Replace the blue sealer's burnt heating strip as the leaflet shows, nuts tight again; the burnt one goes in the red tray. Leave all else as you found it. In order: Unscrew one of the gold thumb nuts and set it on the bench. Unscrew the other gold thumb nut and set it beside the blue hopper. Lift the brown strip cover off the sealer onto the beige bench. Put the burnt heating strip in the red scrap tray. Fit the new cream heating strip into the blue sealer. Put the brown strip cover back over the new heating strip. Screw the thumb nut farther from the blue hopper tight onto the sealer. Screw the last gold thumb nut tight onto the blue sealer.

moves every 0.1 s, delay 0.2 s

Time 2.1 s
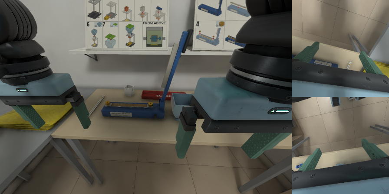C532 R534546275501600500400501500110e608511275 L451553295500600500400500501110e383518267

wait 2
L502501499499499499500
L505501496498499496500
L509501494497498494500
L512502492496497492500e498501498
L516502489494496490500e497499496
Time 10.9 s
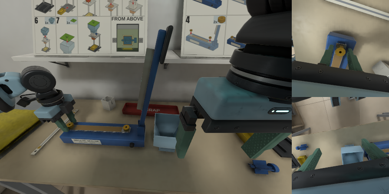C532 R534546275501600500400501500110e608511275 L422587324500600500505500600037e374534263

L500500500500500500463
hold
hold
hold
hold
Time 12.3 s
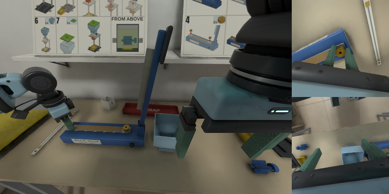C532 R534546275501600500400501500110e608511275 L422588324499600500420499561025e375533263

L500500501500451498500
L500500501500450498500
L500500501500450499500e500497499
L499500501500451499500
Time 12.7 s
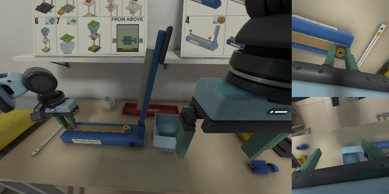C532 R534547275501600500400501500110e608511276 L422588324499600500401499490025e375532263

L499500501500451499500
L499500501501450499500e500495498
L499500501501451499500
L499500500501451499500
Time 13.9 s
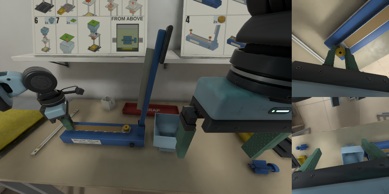C532 R534546275501600500400501500110e608511275 L422588324500600500554500416025e376528263

L500500500500551500500
L500499500501553501500e499503500
L500500500501553501500
L500500500500553500500e499501499
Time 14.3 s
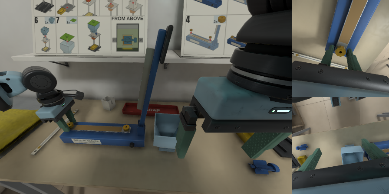C532 R534546275501600500400501500110e608511275 L422588324500600500495500400035e375529263

L500501500500553501500
L500500500500553501500
L500500499500552501500e500503501
L500500500500552501500
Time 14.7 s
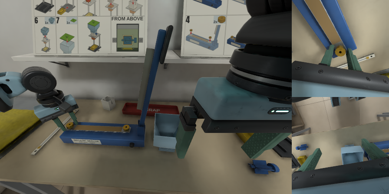C532 R534546275501600500400501500110e608511275 L422588324500600500431500428035e375530263

L500500500500553500500e500500500
L500500500500553500500
L500500500500552501500
L500501500500552501500
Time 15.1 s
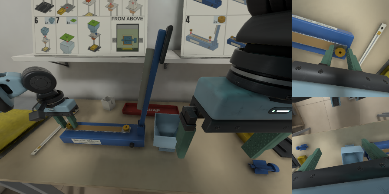C532 R534546275501600500400501500110e608511275 L422588324500600500400500500035e375531263

L500500500500553501500e500500500
L499500500500553501500
L500499500501553500500
L500501500500552500500e499502499
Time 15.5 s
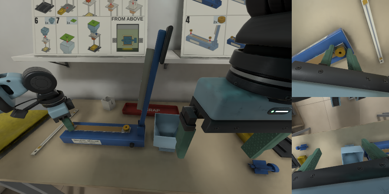C532 R534546275501600500400501500110e608511275 L422588324500600500431500572035e375533263

L500500500500552501500
L500500500501553501500
L500500500501553501500e499501499
L500500500500553501500
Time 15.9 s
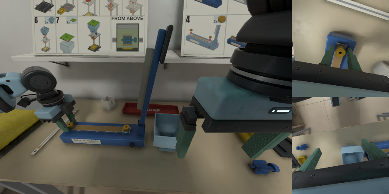C532 R534546275501600500400501500110e608511275 L422588324500600500504500600035e375534263

L501500500500553500500
L500501500500552500500e500502500
L499500500500552501500
L500499500501553501500
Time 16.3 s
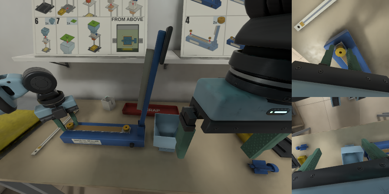C532 R534547275501600500400501500110e608511275 L422588324500600500582500558035e374535263

L501500500501553500500e500502500
L500501500500549500500
L500500500500530501500
L500500500
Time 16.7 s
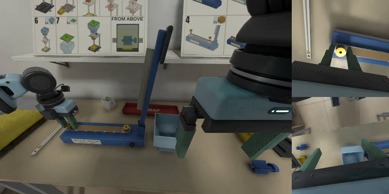C532 R534546275501600500400501500110e608511275 L422588324500600500598500481035e374536263

L500499500500501500500
L500500500500500500465
hold
hold
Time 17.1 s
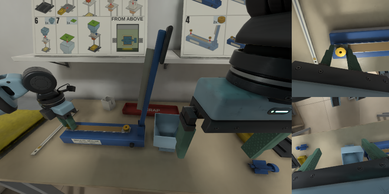C532 R534546275501600500400501500110e608511275 L422588324500600500594500465035e374536264

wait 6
L499501500
hold
hold
L499500500500478499500e501498499
L499500500500455499500
L499500500500447499500e500498499
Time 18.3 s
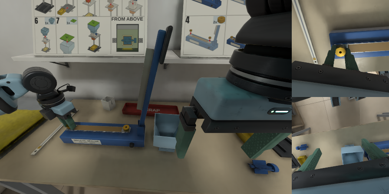C532 R534546275501600500400501500110e608511275 L422588324500600500594500465025e374537264

L499500500500447499500
L499500500500447499500e500497499
L499500500500446499500
L499500500500446499500
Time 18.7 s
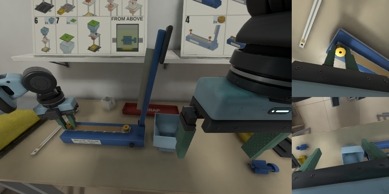C532 R534546275501600500400501500110e608511275 L422588324499600500596501527025e374536263

L499500500500447499500e500498499
L499500500500447499500
L498500500500446499500e499495497
L498500500500446499500
